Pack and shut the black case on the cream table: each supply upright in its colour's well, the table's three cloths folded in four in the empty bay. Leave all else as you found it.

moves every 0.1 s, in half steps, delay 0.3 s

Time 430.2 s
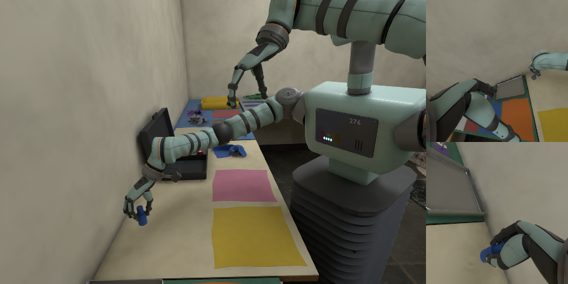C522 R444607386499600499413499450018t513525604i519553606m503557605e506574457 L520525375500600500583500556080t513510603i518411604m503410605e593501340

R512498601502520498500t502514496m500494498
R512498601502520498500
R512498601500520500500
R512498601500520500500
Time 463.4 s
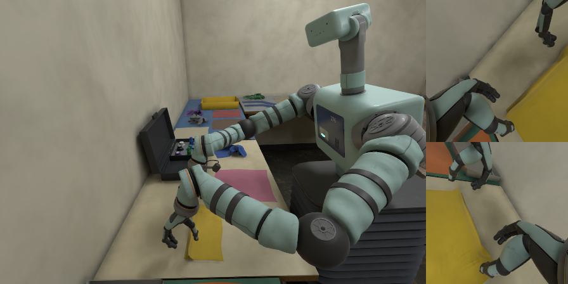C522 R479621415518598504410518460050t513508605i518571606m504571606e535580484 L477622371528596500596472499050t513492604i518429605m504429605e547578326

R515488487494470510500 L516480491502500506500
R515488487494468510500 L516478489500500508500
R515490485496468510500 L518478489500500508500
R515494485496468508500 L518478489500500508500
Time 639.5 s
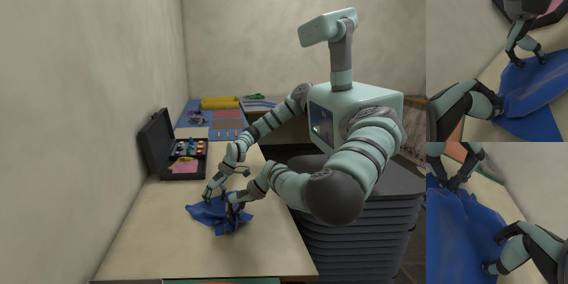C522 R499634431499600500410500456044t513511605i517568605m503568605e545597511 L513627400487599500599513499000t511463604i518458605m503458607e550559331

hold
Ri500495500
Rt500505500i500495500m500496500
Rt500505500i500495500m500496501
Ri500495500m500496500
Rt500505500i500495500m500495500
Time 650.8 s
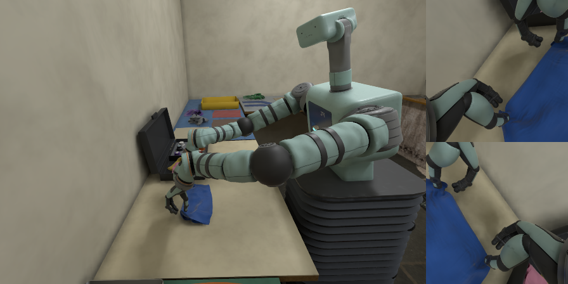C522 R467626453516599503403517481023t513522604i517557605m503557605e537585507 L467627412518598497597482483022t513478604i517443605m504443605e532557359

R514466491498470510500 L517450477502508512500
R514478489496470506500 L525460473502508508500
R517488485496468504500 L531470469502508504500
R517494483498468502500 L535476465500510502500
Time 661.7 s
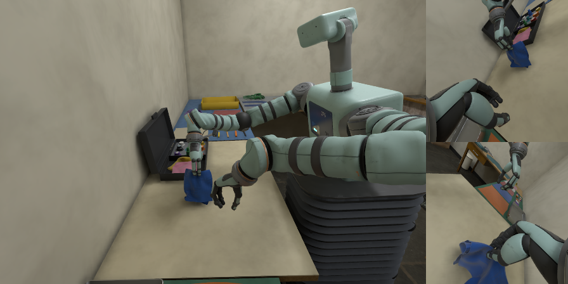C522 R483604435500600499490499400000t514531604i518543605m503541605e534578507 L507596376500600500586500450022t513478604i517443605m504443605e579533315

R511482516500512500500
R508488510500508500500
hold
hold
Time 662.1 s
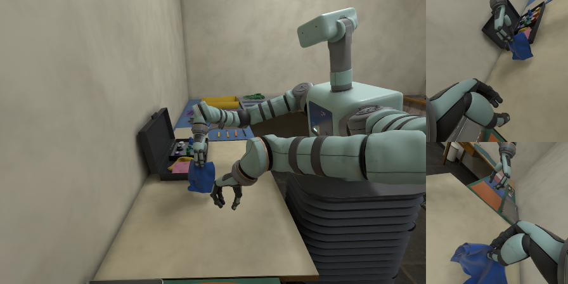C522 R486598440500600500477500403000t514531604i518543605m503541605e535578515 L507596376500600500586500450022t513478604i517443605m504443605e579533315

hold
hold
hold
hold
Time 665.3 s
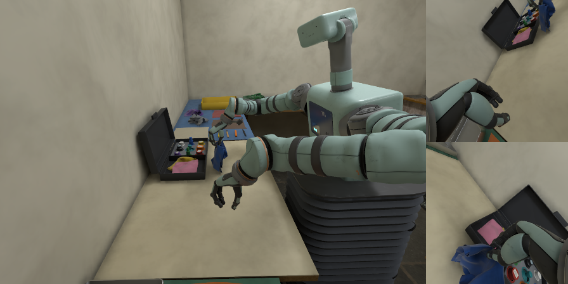C522 R501602494500600500401500485000t513531604i518543605m503541605e562575561 L507596376500600500586500450022t513478604i517443605m504443605e579533315

R446508504502506496500
R444506500500502496500
R446506500500500496500
R450506500500498496500
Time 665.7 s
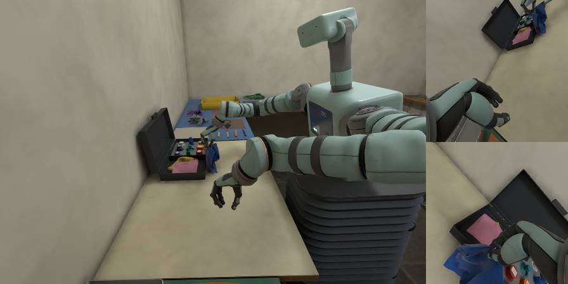C522 R490607498503600499400503501000t513531604i518543605m503541605e559577557 L507596376500600500586500450022t513478604i517443605m504443605e579533315

R458504500
R470502501500500500500
R484500499
R494498500500500500500
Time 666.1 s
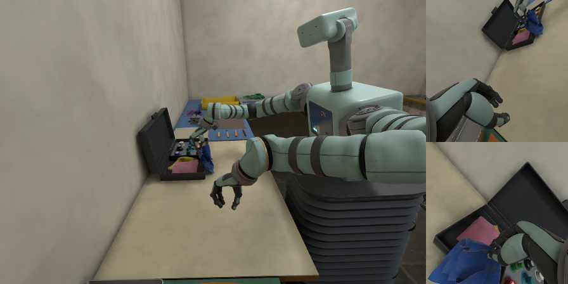C522 R478609498507600500400507501000t513531604i518543605m503541605e552578550 L507596376500600500586500450022t513478604i517443605m504443605e579533315

hold
hold
hold
hold
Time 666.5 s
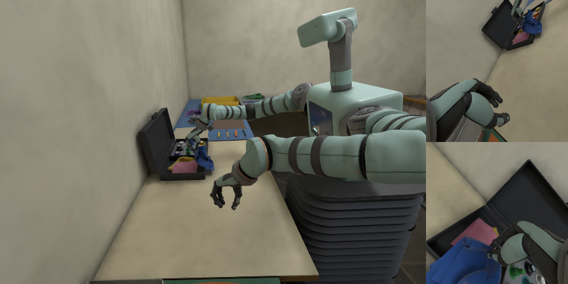C522 R474609498508600500400508501000t513531604i518543605m503541605e550578547 L507596376500600500586500450022t513478604i517443605m504443605e579533315

R496498500
R488502500
R476506499500500498500
R466510499
R462512498500500498500
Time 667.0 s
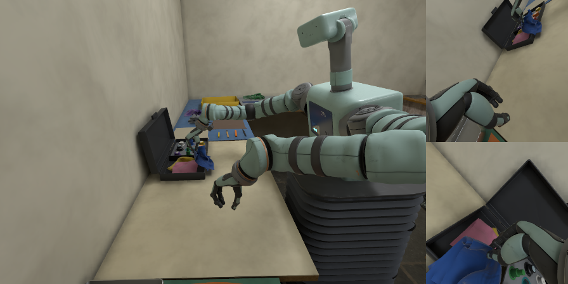C522 R474610498507600500400507501000t513531604i518543605m503541605e549578547 L507596376500600500586500450022t513478604i517443605m504443605e579533315

R462512498500500498500
R464514499
R466518499500500500500
R468522499
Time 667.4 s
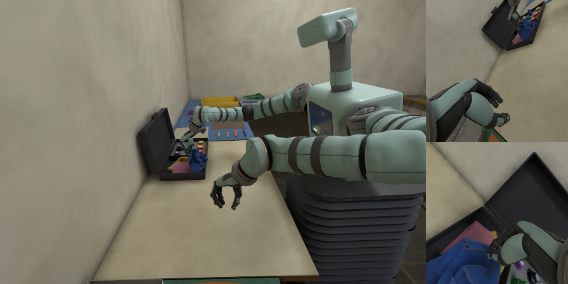C522 R466613498510600500400510501000t513531604i518543605m503541605e546578542 L507596376500600500586500450022t513478604i517443605m504443605e579533315

R470524501500500500500
R472526501
R472526499500502500500
R474524501
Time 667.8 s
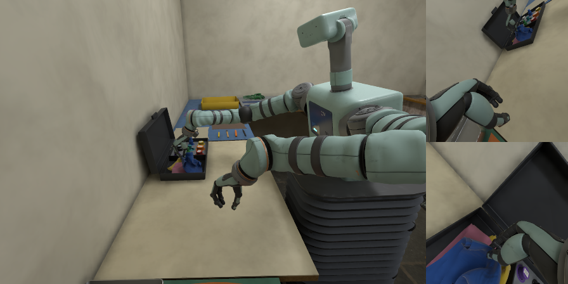C522 R458618497511599500401511500000t513531604i518543605m503541605e542578535 L507596376500600500586500450022t513478604i517443605m504443605e579533315

R480520501500500500500
R486512501
R492506500500500500500
hold
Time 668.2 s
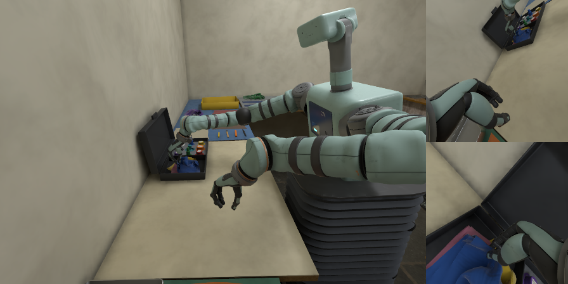C522 R451624497512599499401512501000t513531604i518543605m503541605e538578527 L507596376500600500586500450022t513478604i517443605m504443605e579533315

hold
R504496502
hold
Rt505540476i497473484
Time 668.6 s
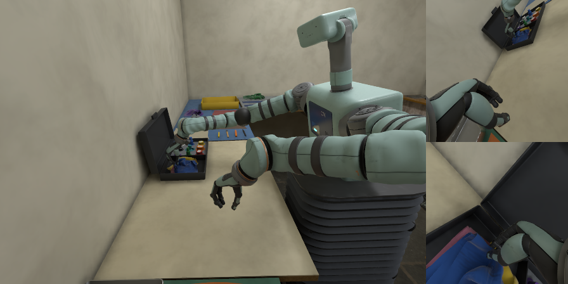C522 R449626497512599499401512501000t513531604i518543605m503541605e537577524 L507596376500600500586500450022t513478604i517443605m504443605e579533315

Rt503530484i498482490m501493494
Rt501509496i499500498m500506499
Rt499492500i500515501m499516501
Rt499489500i500515499m499516500
Rt499486501i500514499m499512500
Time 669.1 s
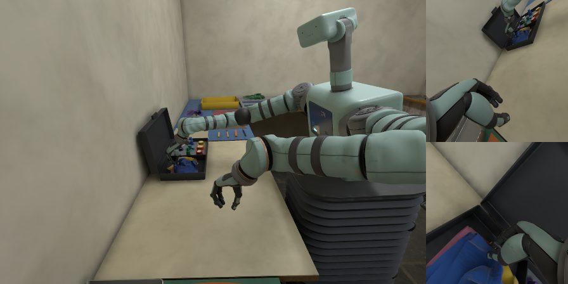C522 R449626497512599499401512501000t513531604i518543606m504541605e537578524 L507596376500600500586500450022t513478604i517443605m504443605e579533315

Rt500493501i500505500m499504500
Rt500498500
Ri500499501m500499500
Rt500501500
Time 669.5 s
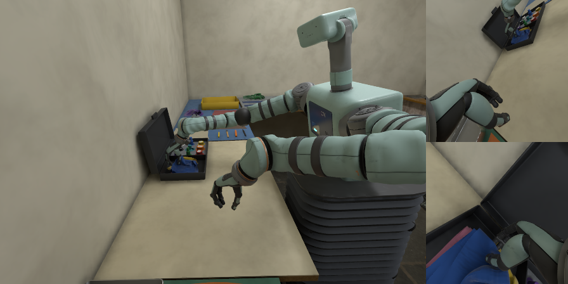C522 R449626497512599499401512501022t513523604i517557605m504558605e537578524 L507596376500600500586500450022t513478604i517443605m504443605e579533315

hold
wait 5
R504488500500500502500
R504478500500500504500
R508460502500500508500
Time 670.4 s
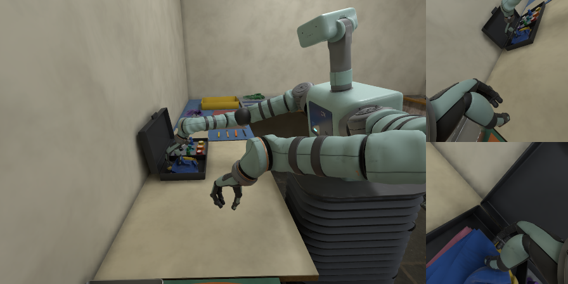C522 R449626497512599499401512501024t513521605i517558606m503558605e537578524 L507596376500600500586500450022t513478604i517443605m504443605e579533315

R514446503501500514500
R528448505501500522500
R542452508501500528500
R552458510499500530500
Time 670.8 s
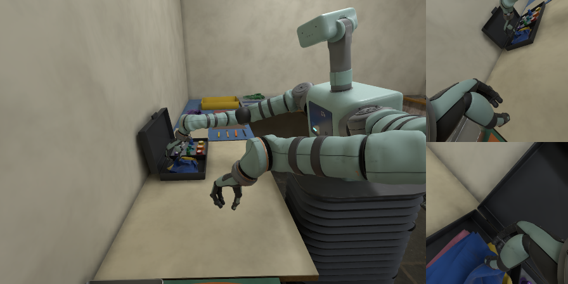C522 R450620497507600500400507501024t513521605i517558606m503558605e538577527 L507596376500600500586500450022t513478604i517443605m504443605e579533315

R554462508499500530500
R558472508501500530500
R562484510501500530500
R564492513499500528500
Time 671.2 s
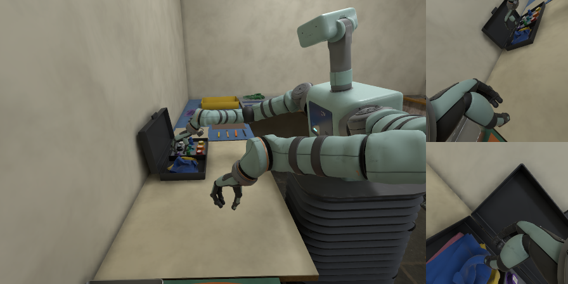C522 R458610498486599500401486501024t513521605i517558606m503558605e546580541 L507596376500600500586500450022t513478604i517443605m504443605e579533315

R564496513499500528500
R558496510499500526500
R550498510501500522500
R534498507501500514500
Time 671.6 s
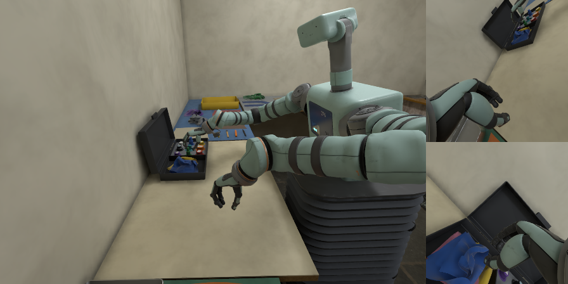C522 R471607501464593500407464501024t513521605i517558606m503558605e559586552 L507596376500600500586500450022t513478604i517443605m504443605e579533315

R522498503500500508500e518502511
hold
hold
hold
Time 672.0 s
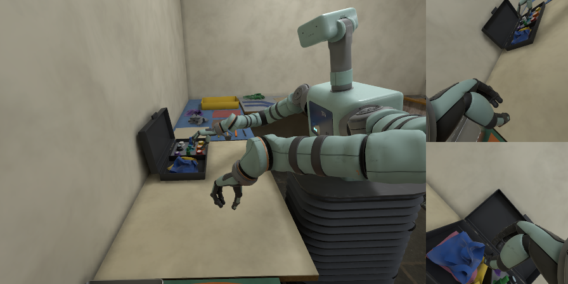C522 R479606502451587501413451501024t513521605i517558606m503558605e570590557 L507596376500600500586500450022t513478604i517443605m504443605e579533315

hold
hold
R502498500
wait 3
R500498498500496498500t500505500i500494500m500495500
R498498496502490496500
R494500494504484490500t500505500m500495500
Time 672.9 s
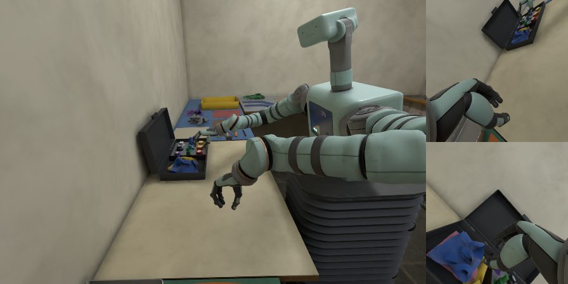C522 R480606502450587500413450501024t513521605i517558606m504558605e571590558 L507596376500600500586500450022t513478604i517443605m504443605e579533315

R492500492505476486500t500505499i500495499m500499500
R492500490505472486500t501514495i500489496m500495498
R492500490505472486500t500501500i501500500m500499500
R492500490505472486500t500497501i500503501
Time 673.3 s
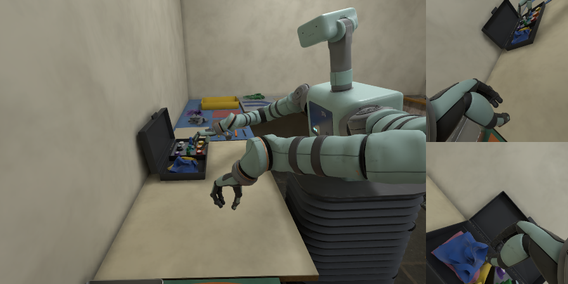C522 R479607501455589498411455492014t513526605i517552606m504553605e569587559 L507596376500600500586500450022t513478604i517443605m504443605e579533315

R490500490505472484500
R490500490505472484500
R492500488505472486500i500501500
R492500490505474486500
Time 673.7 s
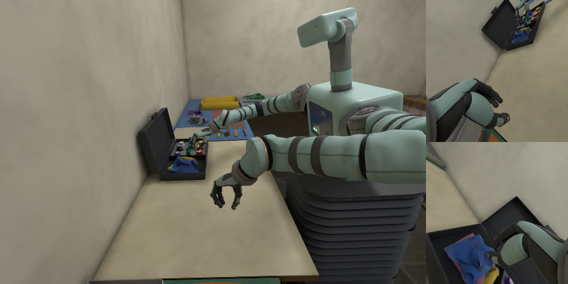C522 R477608499465593494411464473007t513530604i518549605m504551605e565578561 L507596376500600500586500450022t513478604i517443605m504443605e579533315

R490502490505474486500
R490502490505472486500
R490502488507472486500
R490502488509474486500
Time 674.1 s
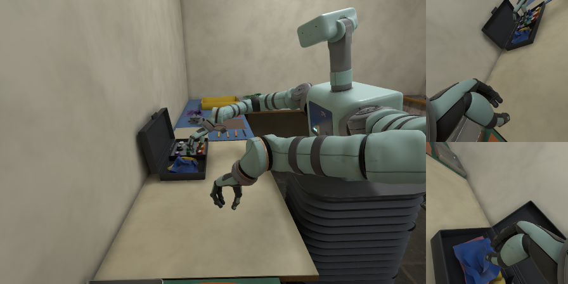C522 R475609496479597491415477452011t513527604i518552605m504551605e560570561 L507596376500600500586500450022t513478604i517443605m504443605e579533315

R492504488511474486500
R492508488514474489500
R493510486516474491500
R492510488516474491500
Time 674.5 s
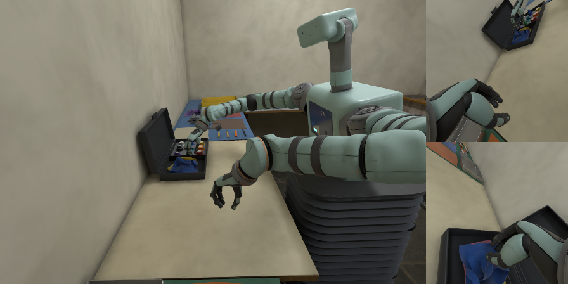C522 R473610493491599493425489434011t513527604i518552605m504551605e553567556 L507596376500600500586500450022t513478604i517443605m504443605e579533315

R492510488516474491500
R490508488514476491500
R490508488514476491500
R493510486516474491500
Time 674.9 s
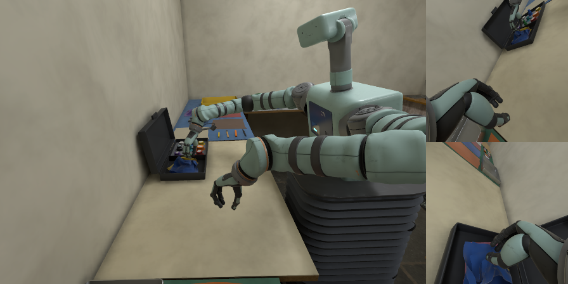C522 R471613491499600504440503420011t513527604i518552605m504551605e546566549 L507596376500600500586500450022t513478604i517443605m504443605e579533315

R493510486516474491500
R492510488516476491500
R494512490516476491500
R496524494512482492500
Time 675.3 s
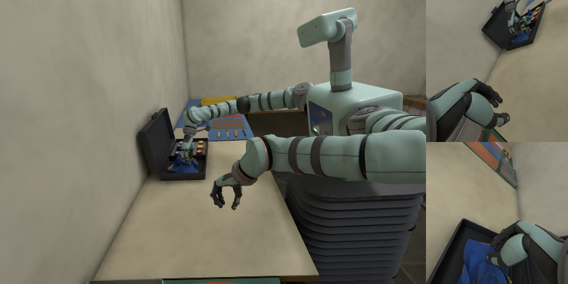C522 R468616488505599516457517411011t513527604i518552605m504551605e539566538 L507596376500600500586500450022t513478604i517443605m504443605e579533315

R498538498508488496500
R500542504
R502540506
R504528506
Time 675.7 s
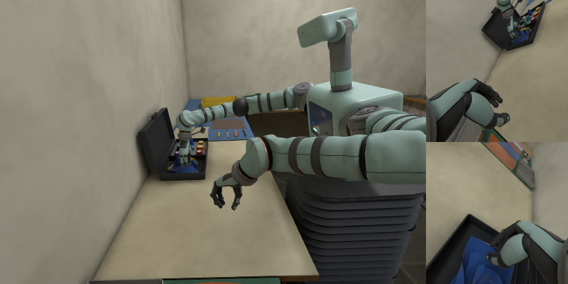C522 R467621486508596527473528408011t513527604i518552605m504551605e534566527 L507596376500600500586500450022t513478604i517443605m504443605e579533315

R504516504
R504504502500500500500
hold
hold
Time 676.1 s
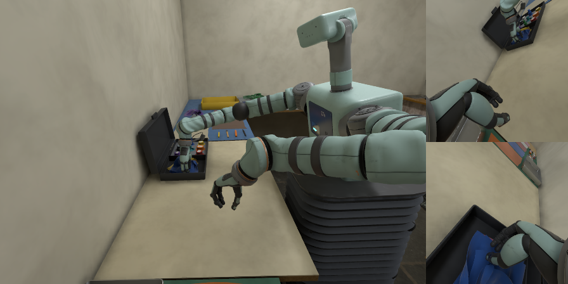C522 R467629487508596528474529408011t513527604i518552605m504551605e534570523 L507596376500600500586500450022t513478604i517443605m504443605e579533315

hold
hold
hold
R504498502
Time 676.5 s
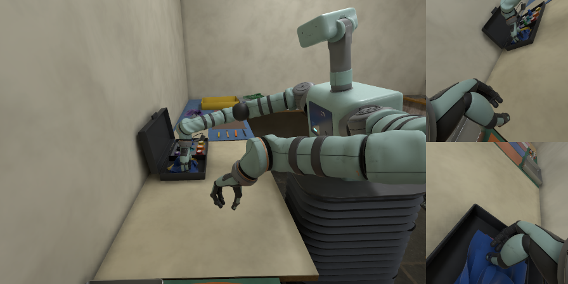C522 R467630487508596528475529408011t513527604i518552605m504551605e534570523 L507596376500600500586500450022t513478604i517443605m504443605e579533315

hold
R504496502
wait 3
R504500502t500494500i500506500m500506500
R504502502t500488500i500511500m500512500
Rt500484500i500516500m500518500
Rt500482500i500522500m500523500
R504500504498500502500t500482500i500528498m500528498
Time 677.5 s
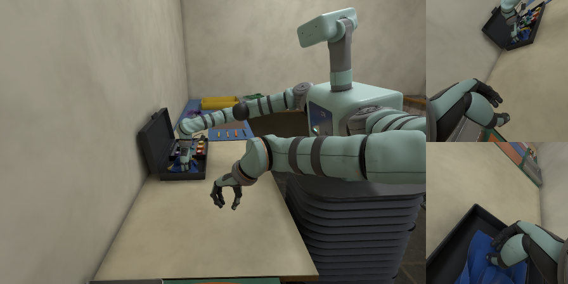C522 R467630488508596528475529408014t513526604i518553605m504552605e534571523 L507596376500600500586500450022t513478604i517443605m504443605e579533315

R504502504494500502500t500481500i500533496m500532497
R504504504494500500500t500483499i501533492m501532495
R504506504496500500500i501525490m501527494
R504506502498498500500i501510494m501523494
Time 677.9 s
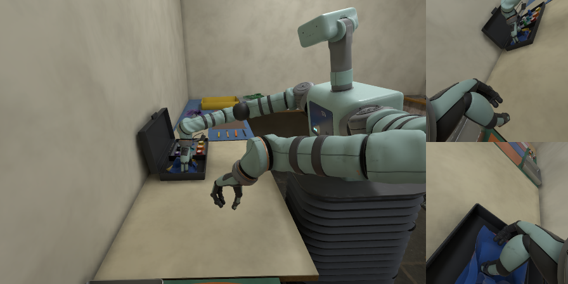C522 R467630488507596527474528408052t513507605i517570605m503572604e535571524 L507596376500600500586500450022t513478604i517443605m504443605e579533315

R504506502500498500500i500498501m501519495
R506504502500498500500i500493504m501513497
R506502502i500491504m501507499
R506502504500500498500i500493503m501502501
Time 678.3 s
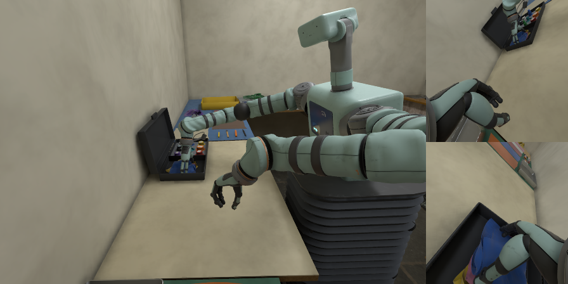C522 R467629490506597522473523406080t513491604i518600599m503596602e536572527 L507596376500600500586500450022t513478604i517443605m504443605e579533315

R506500506i500493503m501498502
R506500506500498500500i500493503m501494503
R506500508i500493503m501491504
R506500508m501490504
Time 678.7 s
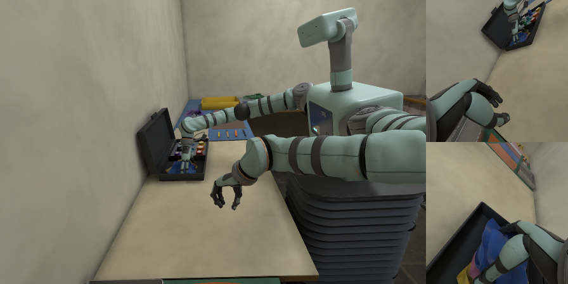C522 R467630491506598520473521406080t513489603i518594602m503605601e537572529 L507596376500600500586500450022t513478604i517443605m504443605e579533315

R506502508m501489503
R506502508500500500500m500489502
R506502510m500489502
R506500510i501501500m500490502
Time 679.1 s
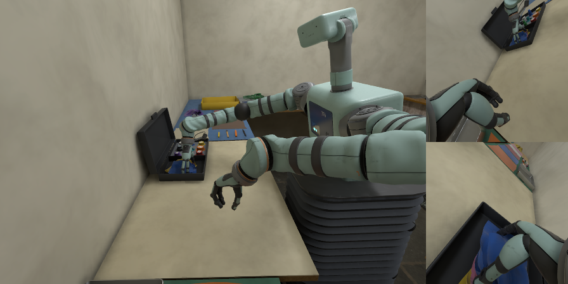C522 R468629491505598519474520406080t513490603i518588605m504600603e537572530 L507596376500600500586500450022t513478604i517443605m504443605e579533315

R504500510
R504500508i500503499m500494501
R506500508500500500500
R506500508
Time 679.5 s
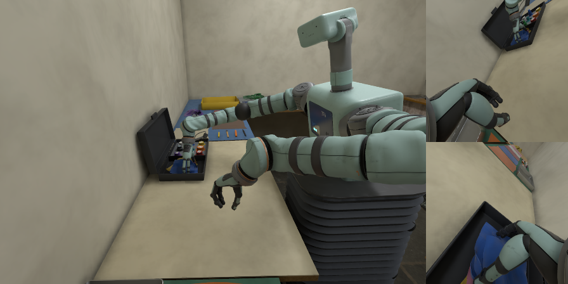C522 R468629493505598518474519405080t513490603i518586605m504592605e538573532 L507596376500600500586500450022t513478604i517443605m504443605e579533315

R504498508m499499501
R504498508m499500500
R504498508m499501500
R506498508m499501500
